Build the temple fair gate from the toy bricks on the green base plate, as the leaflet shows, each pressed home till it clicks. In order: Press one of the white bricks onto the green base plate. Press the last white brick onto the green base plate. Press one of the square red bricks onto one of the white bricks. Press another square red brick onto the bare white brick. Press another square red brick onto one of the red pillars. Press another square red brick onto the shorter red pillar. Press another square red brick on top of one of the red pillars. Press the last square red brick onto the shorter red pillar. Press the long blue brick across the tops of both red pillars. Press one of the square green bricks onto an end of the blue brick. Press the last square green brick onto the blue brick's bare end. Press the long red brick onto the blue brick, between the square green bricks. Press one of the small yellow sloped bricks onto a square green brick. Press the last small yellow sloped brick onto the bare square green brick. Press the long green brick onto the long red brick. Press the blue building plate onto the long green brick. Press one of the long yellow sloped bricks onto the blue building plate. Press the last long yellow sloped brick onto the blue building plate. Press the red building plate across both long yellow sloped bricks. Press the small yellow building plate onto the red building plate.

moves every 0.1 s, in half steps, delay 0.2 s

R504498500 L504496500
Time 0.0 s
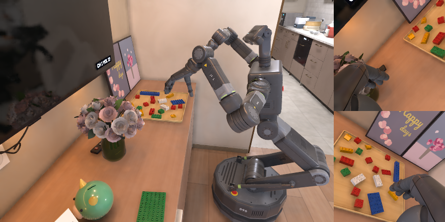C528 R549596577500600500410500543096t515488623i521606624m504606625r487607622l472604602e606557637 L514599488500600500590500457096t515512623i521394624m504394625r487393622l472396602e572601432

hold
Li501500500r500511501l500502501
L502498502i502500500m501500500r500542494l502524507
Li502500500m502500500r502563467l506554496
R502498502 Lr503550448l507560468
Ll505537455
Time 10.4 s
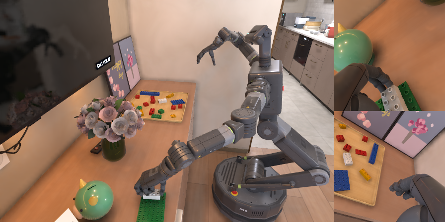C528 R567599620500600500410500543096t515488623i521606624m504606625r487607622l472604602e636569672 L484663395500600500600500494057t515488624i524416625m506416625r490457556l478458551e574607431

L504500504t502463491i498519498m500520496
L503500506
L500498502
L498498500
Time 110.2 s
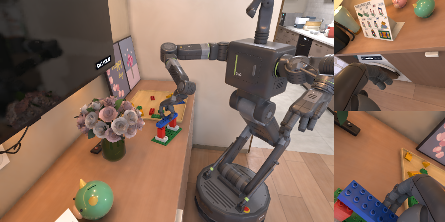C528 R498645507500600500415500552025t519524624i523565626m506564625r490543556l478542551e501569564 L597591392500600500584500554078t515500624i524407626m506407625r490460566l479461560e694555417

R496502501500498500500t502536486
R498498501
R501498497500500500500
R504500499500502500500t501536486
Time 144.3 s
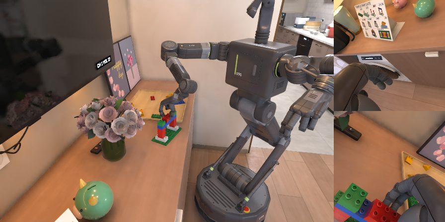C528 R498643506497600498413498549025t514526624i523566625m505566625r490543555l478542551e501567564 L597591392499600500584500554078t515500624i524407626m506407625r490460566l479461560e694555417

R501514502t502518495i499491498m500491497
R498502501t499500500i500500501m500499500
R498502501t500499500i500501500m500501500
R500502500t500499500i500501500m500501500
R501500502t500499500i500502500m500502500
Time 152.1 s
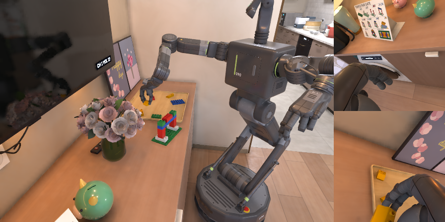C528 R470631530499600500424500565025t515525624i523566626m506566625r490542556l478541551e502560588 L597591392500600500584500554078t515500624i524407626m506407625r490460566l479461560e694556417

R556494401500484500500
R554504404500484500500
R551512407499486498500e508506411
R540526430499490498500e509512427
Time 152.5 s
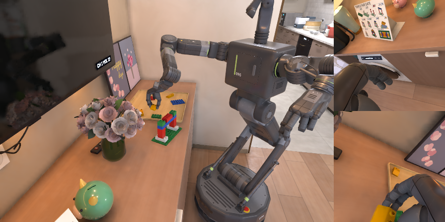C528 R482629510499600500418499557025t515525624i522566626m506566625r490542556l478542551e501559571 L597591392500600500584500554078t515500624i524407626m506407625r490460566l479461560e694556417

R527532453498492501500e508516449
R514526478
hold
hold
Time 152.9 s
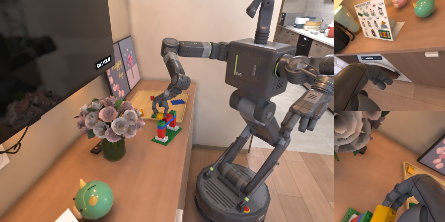C528 R490634494500600501413500550025t515525624i522566626m506566625r490542556l478542551e502561556 L597591392500600500584500554078t515500624i524407626m506407625r490460566l479461560e694555417

hold
hold
hold
R499498503t503534487i499481493m500485494r499501500
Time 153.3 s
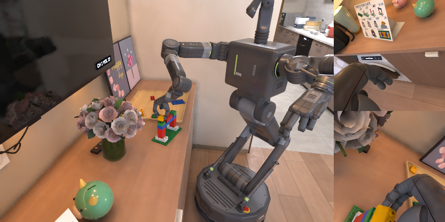C528 R491635493500600500413500550025t515525624i522566626m506566625r490542556l478542551e503562555 L597591392500600500584500554078t515500624i524407626m506407625r490460566l479461560e694555417

R497498505
hold
hold
hold
R501504502498504501500
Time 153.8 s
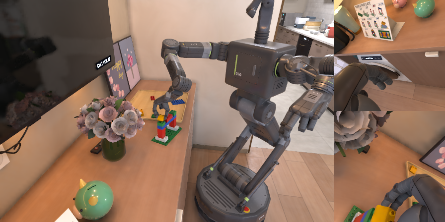C528 R491635494500600500413500550025t514525624i524565625m507566625r490543556l478542551e503562555 L597591392500600500584500554078t515500624i524407626m506407625r490460566l479461560e694555417

R501510502495510504500
R501512502
R501510502
hold
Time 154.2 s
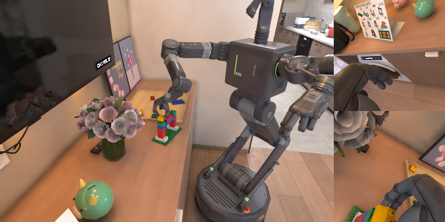C528 R491636494499600498415500552025t514525624i524565625m507566625r490543556l478542551e503563555 L597591392500600500584500554078t515500624i524407626m506407625r490460566l479461560e694555417

R503500501t506534487
hold
R499500504
R496500506
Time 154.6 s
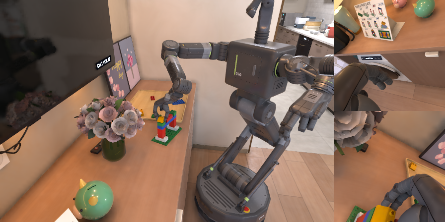C528 R491637493498600498415499553025t514525624i524565625m507566625r490543556l478542551e503564554 L597591392500600500584500554078t515500624i524407626m506407625r490460566l479461560e694555417

R495500504
hold
R499500498
R502502499
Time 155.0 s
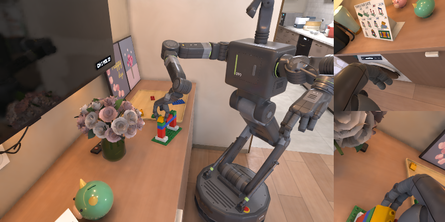C528 R491637494498600498415499553025t515525624i524565625m507566625r490543556l478542551e502564555 L597591392500600500584500554078t515500624i524407626m506407625r490460566l479461560e694555417

R502504499
R501514502
R501522502
R501522504
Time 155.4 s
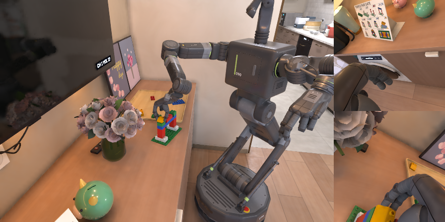C528 R491637493498600498415499553025t514525624i524565625m507566625r490543556l478542551e503564554 L597591392500600500584500554078t515500624i524407626m506407625r490460566l479461560e694555417

hold
hold
R501508502t505526491i497486495m499489495
R501502502t501509498i499495499m500496499
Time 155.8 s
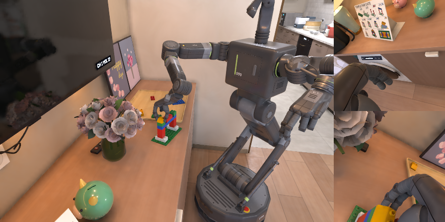C528 R491638493497600497415499553025t514525624i524565625m507566625r490543556l478542551e503565554 L597591392499600500584500554078t515500624i524407626m506407625r490460566l479461560e694555417

R501500502t500499500i501500500m500501500
Rt500499500i501501500
R501498502t500499500i500502500m500501500
R501492502t500498500i500502500m500502500
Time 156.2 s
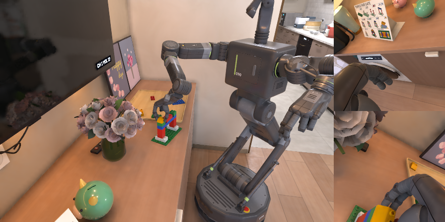C528 R491638493498600498415499553029t514523624i525566626m507568625r490543556l478542551e503564554 L597591392500600500584500554078t515500624i524407626m506407625r490460566l479461560e694555417

R497474505t500495500i499506500m500505500r500499501l500499501
R494454513500504500500t500493500i499509500m500510500r500500503
R484436533500514500500t501495500m500507500r500499504l501498505
R474432555500522500500t501500500i500502500m500502500r501497505l501499504e498454543
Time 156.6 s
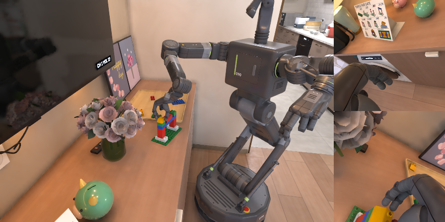C528 R490635494498600498415499553037t514520624i524571626m507572625r490542557l478541551e502563555 L597591392500600500584500554078t515500624i524407626m506407625r490460566l479461560e694555417

R464442575499528498500t501501500r500498506l501498504e499444553 Le501494502
R457456586501530497500t500501500i500499500r500499505l500500504e503448558
R453464594501530497500e502466569
R455466593502530499500r500500502l501500502
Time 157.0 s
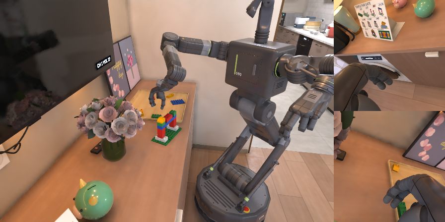C528 R485623505498600498425500566043t515518624i524576626m507576625r490540563l479539556e502554563 L597591392500600500584500554078t515500624i524407626m506407625r490460566l479461560e694555417

R453468594502530499500l501500501
R453470594502530499500
R453470594501530497500
R453470594501530497500
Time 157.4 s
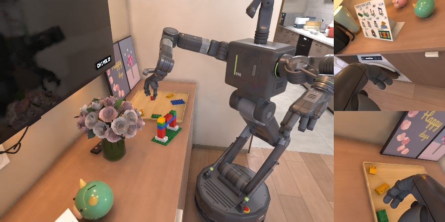C528 R475616524499600499441500580043t515518624i524576626m507576625r490540566l479539559e503549577 L597591392500600500584500554078t515500624i524407626m506407625r490460566l479461560e694555417

R453478594502528499500
R456490589502526499500
R466512568500522500500
R480528542500514500500
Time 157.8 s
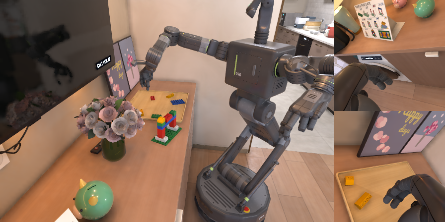C528 R466611543500600500458500591043t515518624i524576626m507576625r490540566l479539559e504549590 L597591392500600500584500554078t515500624i524407626m506407625r490460566l479461560e694555417

R491526518
hold
hold
R500498500
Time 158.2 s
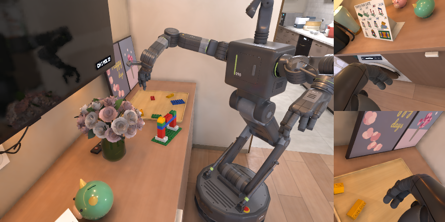C528 R462616551500600500466500594043t515518624i524576626m507576625r490540566l479539559e505552595 L597591392500600500584500554078t515500624i524407626m506407625r490460566l479461560e694555417

hold
R501502502 L499502503
R500514500e496520501 L498512501e500508500
R498528501e494544502 L498526501e499516503
R498544501501502497500e491564503 L498540501e500524506
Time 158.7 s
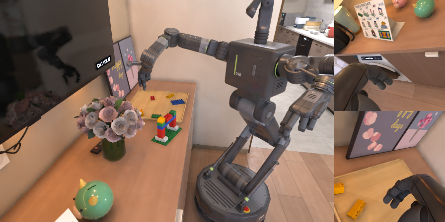C528 R462616551500600500466500594043t515518624i524576626m507576625r490540566l479539559e505552595 L597591392500600500584500554078t515500624i524407626m506407625r490460566l479461560e694555417

R498554501e489572506 L498552501e499526509
R498558501e489574506 L498556501500500500500e499526509
R500552500e492568507 L500552500e498526507
R500538500e494554506 L500538500e498524507
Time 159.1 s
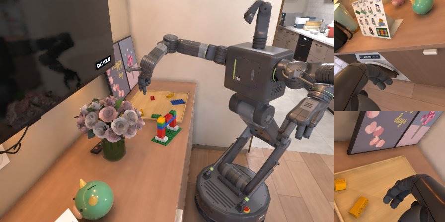C528 R462624550501600500467500594043t515518624i524576626m507576625r490540566l479539559e503563596 L596599392500600500584500554078t515500624i524407626m506407625r490460566l479461560e694559418

R500536500e493550504 L500534500500500500500e498524507
R501538502e491552505 L501536502e496526508
R500542500e491556505 L500540500e496528508
R498540501e491550505 L498540501e497526509
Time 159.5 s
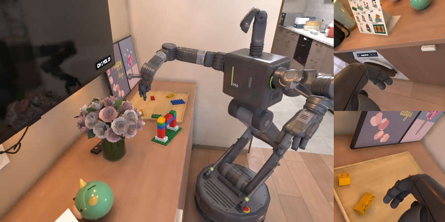C528 R462633550501600500467500594043t515518624i524576626m507576625r490540566l479539559e502576597 L596609392500600500584500554078t515500624i524407626m506407625r490460566l479461560e694564419

R499540503e491546505 L498540501e497528509
R501540502e491540505 L501540502e497530509
R502538499e492536503 L501536502e497530511
R500536500e491536503 L503536501e498528513
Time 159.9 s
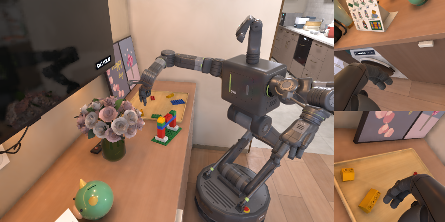C528 R462642550501600500467500594043t515518624i524576626m507576625r490540566l479539559e500586598 L596617392500600501584499554078t515500624i524407626m506407625r490460566l479461560e693570421

R501536502e491536505 L503536501e496530514
R501528502e494534506 L503528501e497532516
R503516501e494526506 L503516501e499528515
R501502502499500503500 L503504503
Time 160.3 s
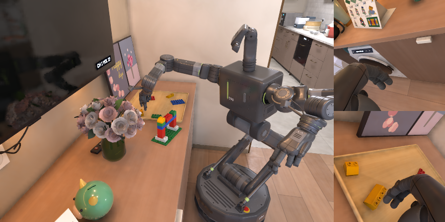C528 R462650550501600500467500594043t515518624i524576626m507576625r490540566l479539559e498594598 L596625392500600500584500554078t515500624i524407626m506407625r490460566l479461560e693576424

hold
R503496501
L501502502500500500500
L500500500
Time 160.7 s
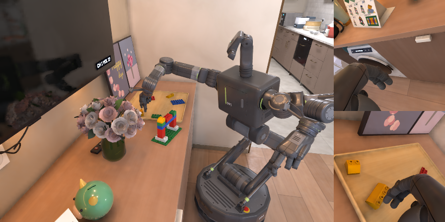C528 R462652550499600500467500594043t515518624i524576626m507576625r490540566l479539559e497597599 L596627392500600500584500554078t515500624i524407626m506407625r490460566l479461560e693579426

R498500501
R485500507
R467500515500502500500e501484496
R454500521500514500500e498478486
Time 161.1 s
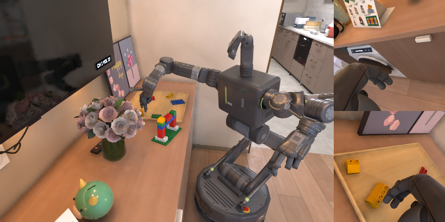C528 R462652550500600500467500594043t515518624i524576626m507576625r490540566l479539559e497597599 L597627392500600500584500554078t515500624i524407626m506407625r490460566l479461560e693579426

R450498520500526500500e495476477
R452500520500536500500e492478469
R452498520500538500500e490480463
R454498519500538500500e490488463
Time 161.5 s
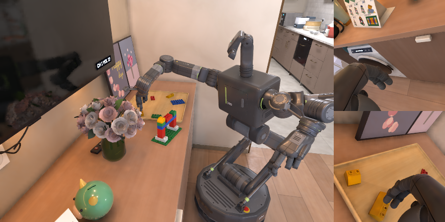C528 R454652554500600500475500597043t515518624i524576626m507576625r490540566l479539559e497593597 L597627392500600500584500554078t515500624i524407626m506407625r490460566l479461560e693579426

R454498519500536500500
R452500520500536500500
R452502520500538500500
R454504519501538502500
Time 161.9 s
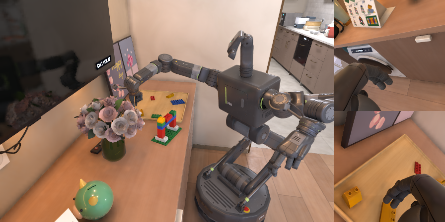C528 R444652558501600500502500600043t515518624i524576626m507576625r490540566l479539559e495591589 L596627392500600500584500554078t515500624i524407626m506407625r490460566l479461560e693579426

R456508519501536502500
R460518519500532500500
R469526514500524500500
R480522511501514502500
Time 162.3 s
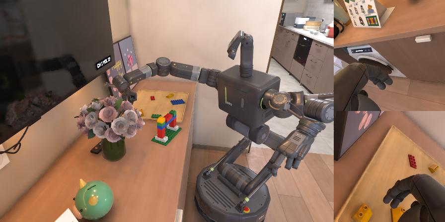C528 R434653561501600500528500596043t515518624i524576626m507576625r490540566l479539559e492594579 L596627392500600500584500554078t515500624i524407626m506407625r490460566l479461560e693579426

hold
hold
hold
R501498502
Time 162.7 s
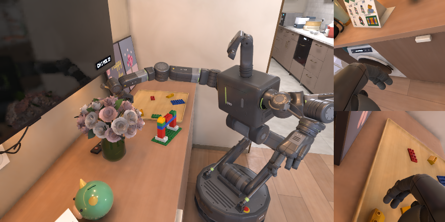C528 R430657563501600500539500592043t515518624i524576626m507576625r490540566l479539559e490599572 L596627392500600500584500554078t515500624i524407626m506407625r490460566l479461560e693579426

hold
hold
R503512503t500499500i500501499m500501500
R507526508
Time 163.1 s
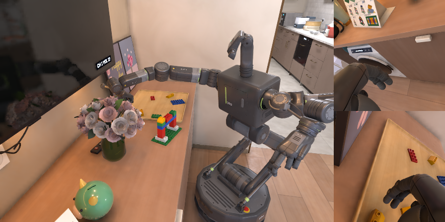C528 R430657563500600500539500592043t515518624i524576626m507576625r490540566l479539559e490599572 L596627392500600500584500554078t515500624i524407626m506407625r490460566l479461560e693579426

R507538508i500501500
R504536505t500503500i500498500m500497500 L501498502
R503530503t500505500i500496500m500495500
R501522502i500495500
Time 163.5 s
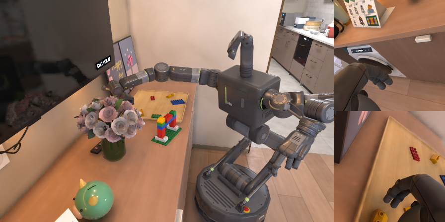C528 R430662564500600500539500592044t515517624i524576625m507576625r490540566l479539559e490601573 L596627392500600500584500554078t515500624i524407626m506407625r490460566l479461560e693579426

R501510502t500504500i500496500m500495500
Rt500503500i500496500m500495500
R503498501t500503500i500496500m500495500
R503494501t500503500i500496500m500495500
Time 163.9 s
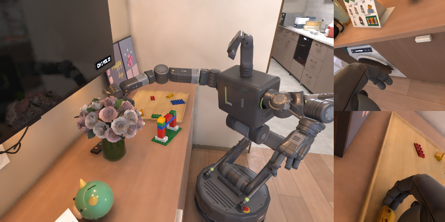C528 R430667565500600500539500592034t515522624i524571625m507571625r490540566l479539559e490604573 L596627392500600500584500554078t515500624i524407626m506407625r490460566l479461560e693579426

R504472501t500499500i500496500m499500500
R509444501500498500500i500496500
R525424505500486500500t501513497i499496499m499494498r500500499l500500499
R542418505500472500500t502528492i498491497m500487495r500500497l500500498
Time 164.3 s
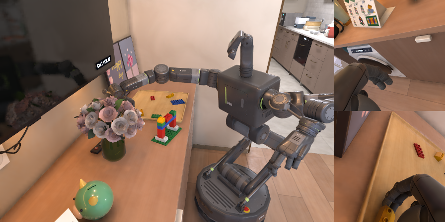C528 R431665565500600500539500592030t515523624i524567625m507567626r490540566l479539559e490603574 L596627392500600500584500554078t515500624i524407626m506407625r490460566l479461560e693579426

R561424506500462500500t504536487i498486495m500483493l501500497
R573436499500460500500i498484495r500500497
R583450490500460500500i498483495m499482493r500500497l501501497e532466572 Le499502498
R587456478499460498500r500500497e530464553
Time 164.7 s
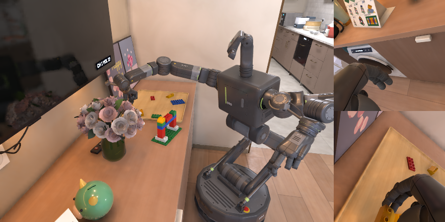C528 R438650565500600500523500597026t515526624i524567625m506566625r490540564l479539557e494592587 L596627392500600500584500554078t515500624i524407626m506407625r490460566l479461560e693579426

R586460468501462497500t503533487r500500497l500500498e527464538
R583462458501462497500r500501497l500500498e522464522
R577462452501460497500e517462507
R573462445499460498500e513460496
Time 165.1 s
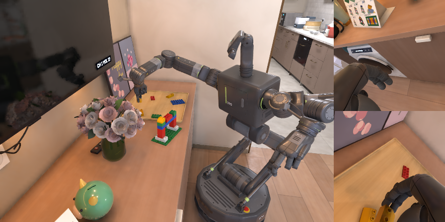C528 R455641561499600500495500600025t516526624i524566625m507566625r490540560l479540554e500585600 L596627392500600500584500554078t515500624i524407626m506407625r490460566l479461560e693579426

R569462440499460498500r500501498l500501498e508464487
R566462439499462498500e506464479
R566462437501462497500e509452470
R565466435499460498500r499501499l500501499e512448465
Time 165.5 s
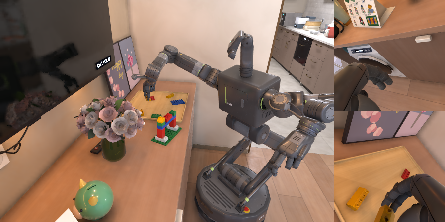C528 R470633551499600500468500595025t516526624i524566625m507566625r490541558l479540552e503578600 L597627392500600500584500554078t515500624i524407626m506407625r490460566l479461560e693579426

R567472434499460498500e509456463
R570478436499460498500e504468461
R572488437499462498500e503472457
R573496439500462500500e502472453
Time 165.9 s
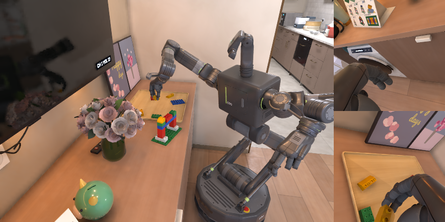C528 R483627537500600500443500582025t516526624i524566625m507566625r490542556l478542551e505568593 L597627392500600500584500554078t515500624i524407626m506407625r490460566l479461560e693579426

R572512443500460500500e499478452
R571528452499462498500e495488453
R551544469499470498500e490502463
R528548483497480499500e488510476
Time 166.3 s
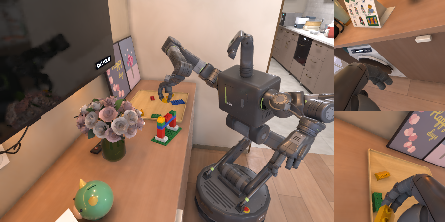C528 R498626525499600501422499563025t516526624i524566625m507566625r490542556l478542551e505563583 L597627392500600500584500554078t515500624i524407626m506407625r490460566l479461560e693579426

R511534494497490499500
hold
hold
hold
